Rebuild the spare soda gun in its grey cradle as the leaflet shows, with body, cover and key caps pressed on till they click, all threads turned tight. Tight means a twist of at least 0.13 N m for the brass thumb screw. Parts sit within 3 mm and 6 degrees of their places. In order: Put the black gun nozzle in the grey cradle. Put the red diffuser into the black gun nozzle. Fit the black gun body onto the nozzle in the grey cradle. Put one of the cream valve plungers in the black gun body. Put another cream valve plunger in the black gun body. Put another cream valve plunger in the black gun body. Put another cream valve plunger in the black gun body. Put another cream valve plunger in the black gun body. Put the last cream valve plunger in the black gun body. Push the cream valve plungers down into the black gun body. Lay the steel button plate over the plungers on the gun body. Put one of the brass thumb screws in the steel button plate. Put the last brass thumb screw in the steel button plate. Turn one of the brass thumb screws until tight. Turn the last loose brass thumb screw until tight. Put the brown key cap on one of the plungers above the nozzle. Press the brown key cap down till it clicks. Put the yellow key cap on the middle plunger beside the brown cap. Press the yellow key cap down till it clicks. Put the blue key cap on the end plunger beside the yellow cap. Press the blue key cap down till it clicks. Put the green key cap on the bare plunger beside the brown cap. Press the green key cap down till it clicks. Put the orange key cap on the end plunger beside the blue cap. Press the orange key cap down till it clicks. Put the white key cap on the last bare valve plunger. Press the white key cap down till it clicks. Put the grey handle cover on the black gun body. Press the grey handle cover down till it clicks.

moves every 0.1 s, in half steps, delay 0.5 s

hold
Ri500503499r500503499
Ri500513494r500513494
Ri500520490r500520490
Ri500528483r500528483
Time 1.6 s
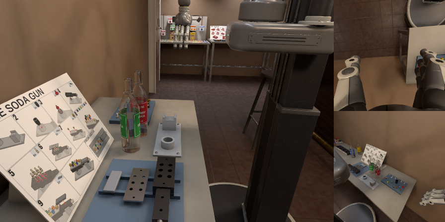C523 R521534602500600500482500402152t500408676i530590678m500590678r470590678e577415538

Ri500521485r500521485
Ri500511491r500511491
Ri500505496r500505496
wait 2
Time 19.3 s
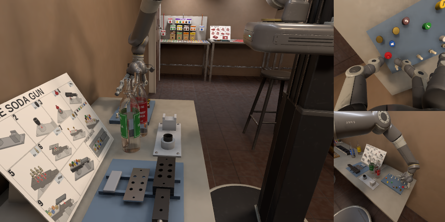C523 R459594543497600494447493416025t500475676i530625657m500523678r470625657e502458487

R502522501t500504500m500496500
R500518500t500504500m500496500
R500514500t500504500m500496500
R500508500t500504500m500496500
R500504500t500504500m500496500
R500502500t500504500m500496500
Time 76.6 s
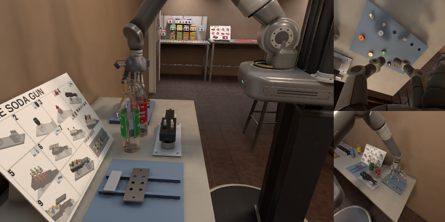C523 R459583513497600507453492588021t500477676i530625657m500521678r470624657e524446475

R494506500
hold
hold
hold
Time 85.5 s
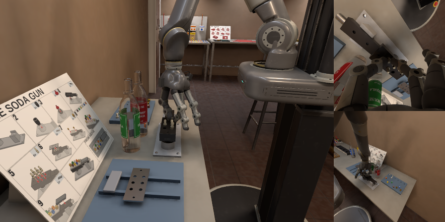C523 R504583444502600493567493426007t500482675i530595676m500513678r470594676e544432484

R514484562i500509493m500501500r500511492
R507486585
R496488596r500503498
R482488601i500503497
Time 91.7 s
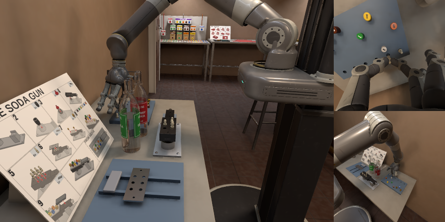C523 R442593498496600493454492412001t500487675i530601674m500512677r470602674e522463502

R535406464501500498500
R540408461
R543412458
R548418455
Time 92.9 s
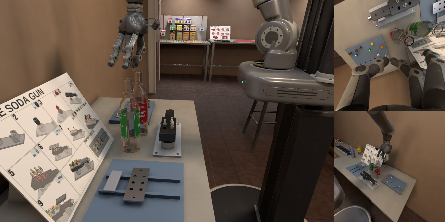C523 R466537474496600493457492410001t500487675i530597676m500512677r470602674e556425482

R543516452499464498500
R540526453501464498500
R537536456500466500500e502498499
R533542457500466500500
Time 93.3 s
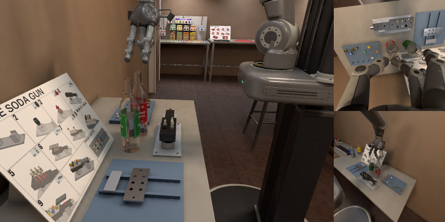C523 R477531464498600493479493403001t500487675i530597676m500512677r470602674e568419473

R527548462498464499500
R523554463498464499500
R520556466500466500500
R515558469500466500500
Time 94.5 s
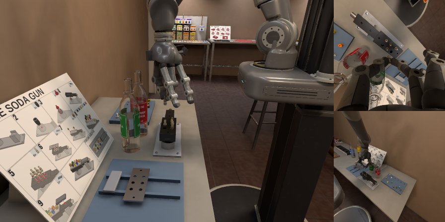C523 R497562436506600495560493421001t500487675i530597676m500512677r470602674e556423475

hold
hold
hold
R500500500
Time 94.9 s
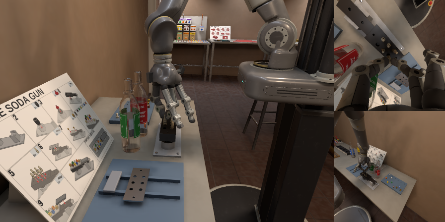C523 R497577432507600495567492426001t500487675i530597676m500512677r470602674e542431476

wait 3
R498504501496500499500
R495508503494500498500
R496508505
R499508502
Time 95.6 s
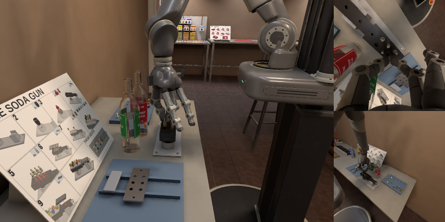C523 R497578431506600495567492426001t500487675i530597676m500512677r470602674e540432475

R501510498
R500512500
R499512502
R500514500498500499500
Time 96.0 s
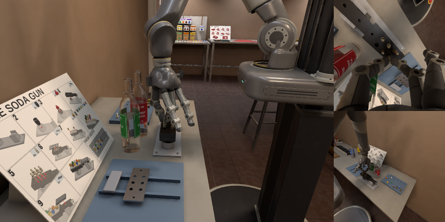C523 R496579432507599493567490426001t500487675i530597676m500512677r470602674e539434477

R500516500
R500516500
R500512500
R500510500
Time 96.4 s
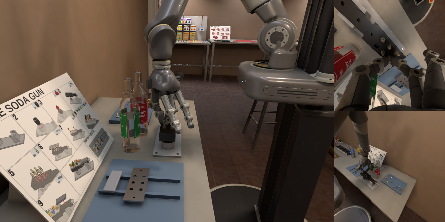C523 R496581432507600493567490426001t500487675i530597676m500512677r470602674e537435477

R502508501
hold
hold
R500504500t500511496i500499500m500481491r500505497
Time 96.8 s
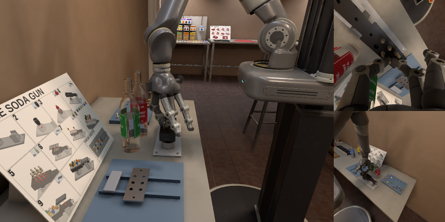C523 R496584432507599492567489426001t500488675i530597676m500512677r470602674e535436478

R500500500t500504499m500493498r500502499
R502498501t500499500i500501500m500501500r500501500
R502494501t500498500i500501500m500502500r500499500
R500488500t500497499m500503499
R500482500t500496499m500503499r500498502
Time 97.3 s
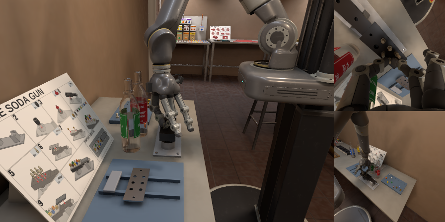C523 R496584432507599492567490426001t500488675i530597676m500512677r470602674e535437478

R500480500t500492500i500513492m500506500r500510494
R500478500t500493501i500520487r500516489
R505468505500502500500i500520487r500513491
R509454511500506500500t500497501i500515489r500510492
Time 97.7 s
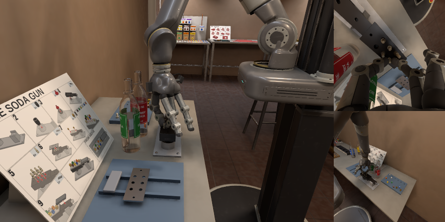C523 R496584432507599492567489426006t500486675i530597676m500515678r470602674e536436478

R516434523500522500500i500509493r500510492
R519418536500538500500i500505495r500508493
R515416542500554500500i500503497
R510426544501566498500
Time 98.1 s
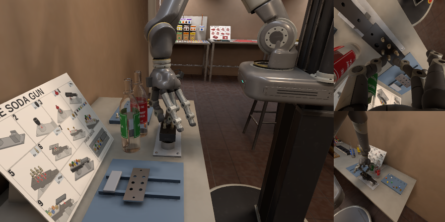C523 R496579432507599492567489426017t500479675i530608670m500520677r470609669e539434478

R504438545501570498500r500503497
R498446545501570498500r500503497
R493452548501570498500r500503497
R488456551500570500500
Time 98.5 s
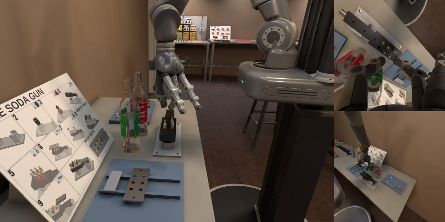C523 R499565437505599491554490416021t500477676i530623659m500521678r470623658e555425477

R483462553500568500500r500503497
R476468556501568498500r500503497
R470478556501568498500r500503497
R466488555500568500500
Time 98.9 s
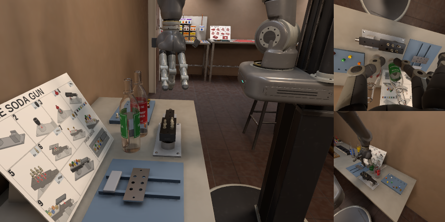C523 R500550447500600490505490401021t500477676i530624657m500521678r470619662e574417468

R460496553502568501500r500505496
R457504550502568501500r500506495
R454514547500568500500
R453520543500570500500r500505496
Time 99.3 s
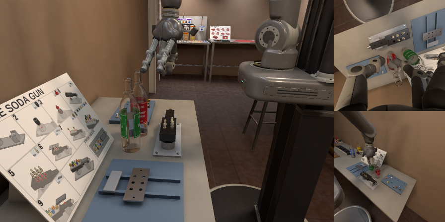C523 R497542458495600491453490412021t500477676i530624657m500521678r470617664e580415463

R452526537502570501500r500505496
R452532532502568501500r500505496
R450536530502568501500r500503497
R451540528500568500500e442526523
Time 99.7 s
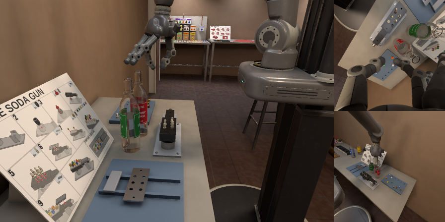C523 R488540470492600495415490449021t500477676i530624657m500521678r470618663e575417468

R452542522500568500500e441528519
R453546518502570501500e440530508
R454548514501568502500
R455550512501568502500
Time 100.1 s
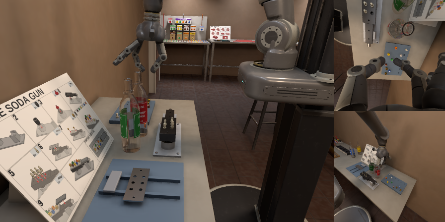C523 R477546479491600500400491500021t500477676i530624657m500521678r470622659e564421476

R456550510501568502500
R457554507499568502500
R453564506500570500500
R449574504502566501500
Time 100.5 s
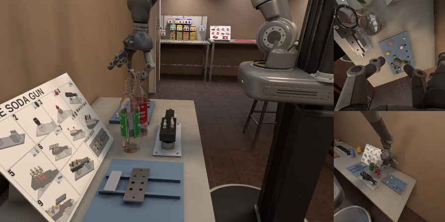C523 R468554484493600504411492546021t500477676i530624657m500521678r470624657e550428480

R449580498501552502500
R452580495501536502500
R462568494501520502500
R475552493
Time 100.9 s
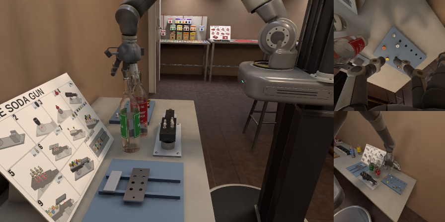C523 R456567487496600507453492588021t500477676i530624657m500521678r470624657e536436479

R487532494499500502500e483524508
R495516496
R498508499
hold
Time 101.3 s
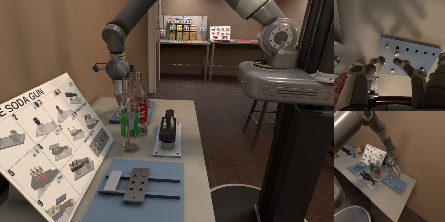C523 R445584488500600508493492599021t500477676i530624657m500521678r470624657e520451475

hold
hold
hold
hold
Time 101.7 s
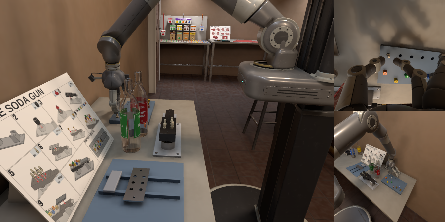C523 R442593486500600508496492600021t500477676i530624657m500521678r470624657e515458476

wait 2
R499510502t500505500m500496500
R499522502
R499526502t500505500m500496500
R500520500t500505500m500496500
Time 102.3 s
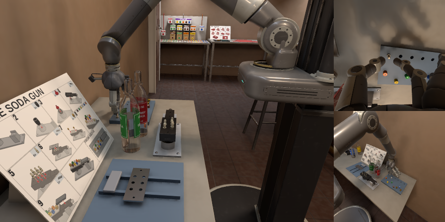C523 R441593486500600508496492600021t500477676i530624657m500521678r470624657e514458476

R500512500t500505500m500496500
R502510501t500505500m500496500
Rt500505500m500496500
R500502500500502500500t500501500m500501500
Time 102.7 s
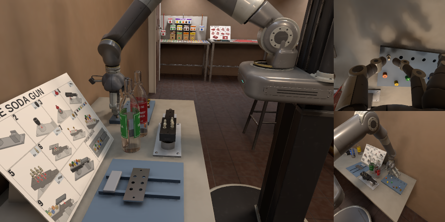C523 R441596487500600508496492600014t500480676i530624657m500518678r470624657e514459476

Rt500505497i500498502m500491496r500498502
R500502500t500511494i500494505m500481491r500493506
Rt500516492i500493506m500474487r500493506
Ri500492506m500476489r500492506
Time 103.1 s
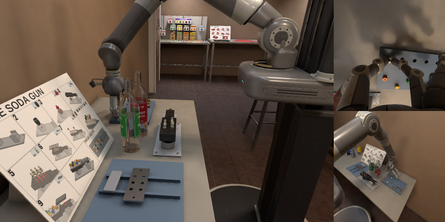C523 R442599487500600508496492600005t500485676i530624657m500514678r470624657e512461476

Ri500492506r500492506
R500494500i500492506r500492506
R502488501i500492505r500492505
R502484501i500492505r500492505
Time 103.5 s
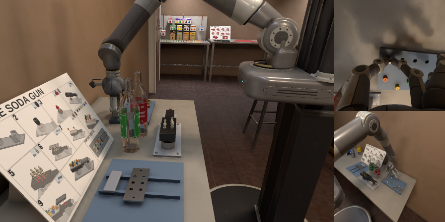C523 R441599487500600508496492600002t500487675i530621660m500512677r470621661e512461476

R500480500i500492505r500492505
R498476499i500492505r500492505
R501474502i500492504r500493504
R518476509
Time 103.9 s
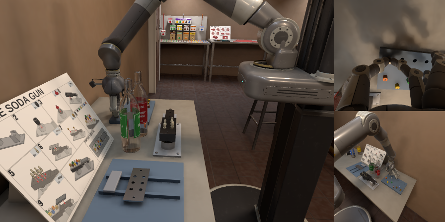C523 R441599487500600508496492600001t500487675i530611667m500512677r470611668e512461476

R537478517i500495502
R562478522
R584476526
R598474521
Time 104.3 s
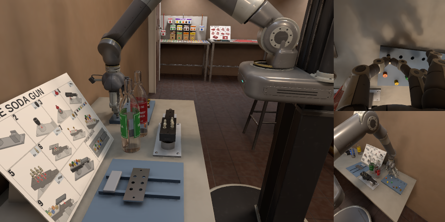C523 R441594487500600508496492600001t500487675i530602673m500512677r470601674e514459476

R603472512e564440508
R602470499
R599466488499502498500
R590466473499512498500
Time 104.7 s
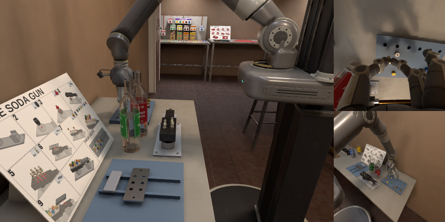C523 R452589491499600508496492600001t500487675i530596676m500512677r470599675e520451477

R579470464501524498500
R561476461501532498500
R544480460498536499500
R535484458498538499500
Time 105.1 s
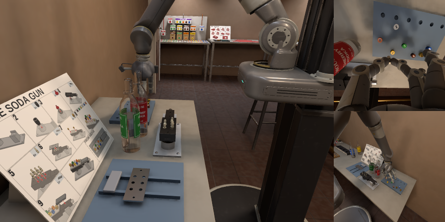C523 R472583493499600508496492600001t500487675i530596676m500512677r470599675e534437478

R530486452501536498500
R525488449501536498500
R521488446500536500500
R518492445500536500500
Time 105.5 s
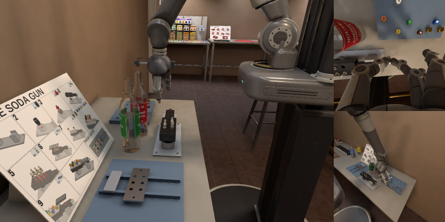C523 R491576484500600508516492598001t500487675i530596676m500512677r470599675e546428471

R512496443498536499500
R506500441498536499500
R502502440500534500500
R497508437500534500500e489506480
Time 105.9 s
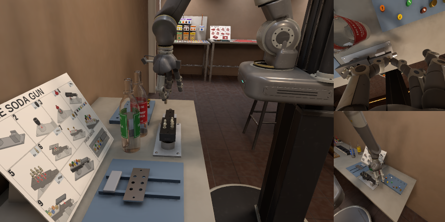C523 R497573475502600508540492591001t500487675i530596676m500512677r470599675e552424464

R491512435500532500500
R489518443498520499500
R489520451498510499500
R490518468
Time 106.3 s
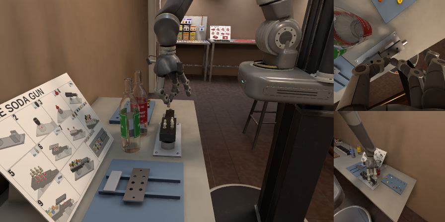C523 R500572461504600506567492574001t500487675i530596676m500512677r470599675e554423458

R494512484
R499506496
R500502500499500502500
hold
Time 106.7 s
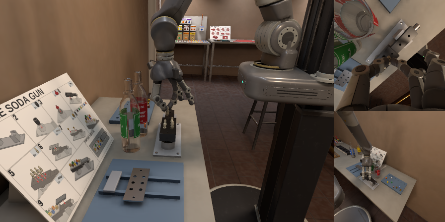C523 R498575447506600506580492560001t500487675i530596676m500512677r470598675e550425453

hold
hold
hold
hold
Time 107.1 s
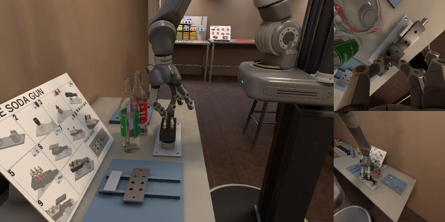C523 R497578444506600505581492559001t500487675i530596676m500512677r470598675e547427450

R499504502501500496500
R497508503500500494500
R498508501
R500508500
R500510500
R500512500
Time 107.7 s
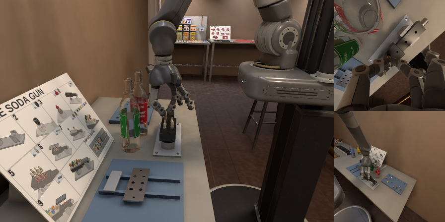C523 R497578444506600505581492559001t500487675i530596676m500512677r470598675e547427450

R500512500
R502514501
R500518500
R500520500
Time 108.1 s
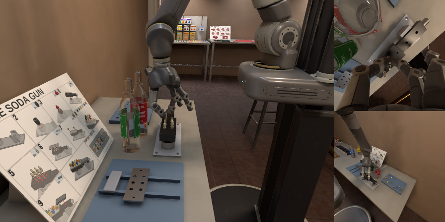C523 R497580444508600505580491559001t500487675i530596676m500512677r470598675e544428450

R502518501
R502512499t500511495i500499501m500478489r500499500
R502512499
hold
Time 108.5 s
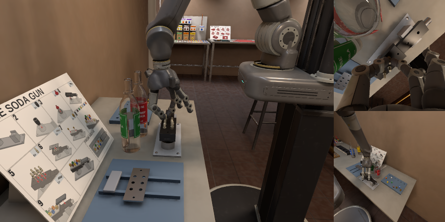C523 R497582444508600505580491559001t500488674i530596676m500512677r470598675e543429450

Ri500499500r500497501
hold
Rt500508497m500483492r500498501
R502506499t500503499i500501500m500494498r500501500
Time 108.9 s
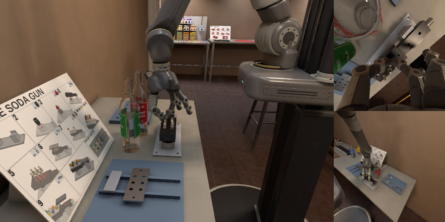C523 R496584445508600505580491559000t500490673i530595676m500511676r470598675e541430450

R502502499t500499500m500501500r500502499
R502500499t500498500m500502500
R502496499t500497500m500503500
R502490499
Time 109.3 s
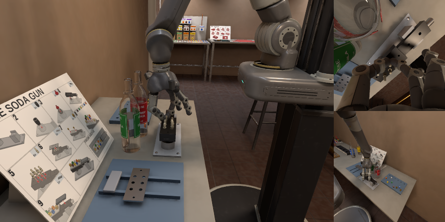C523 R496584445508600505580491559000t500490673i530594677m500510676r470595676e541430450

R501482498
R500478500
R499480502t500498500i500508496r500508496
R500478500t500496501i500517491m500502501r500518490
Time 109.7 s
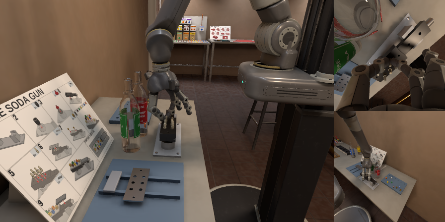C523 R496584445508600505580491559001t500488674i530595676m500513676r470596675e541430450

R501476498t500495501i500521487r500519488
R507480491499500502500t500496502i500518487m500503502r500516489
R514488481497500503500i500510492m500502501r500511491
R522496465494500507500t500498501i500508493r500508494
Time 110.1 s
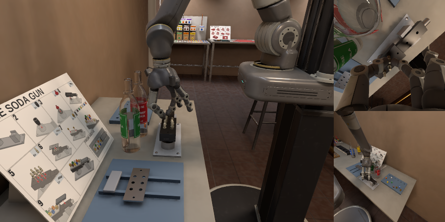C523 R497580444508600505580491559004t500486674i530595677m500514676r470597675e544428450

R526500458493500510500i500508493
R525500461495500509500i500508493r500503498
R518500472496500505500i500506494
R511500482i500505496
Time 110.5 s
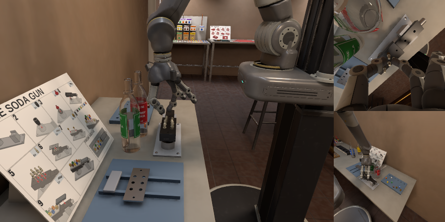C523 R497575443507600505580492559011t500482675i530615665m500517678r470618662e548426450

R505500491i500503497r500501499
R501500496i500505496
hold
Ri500502498
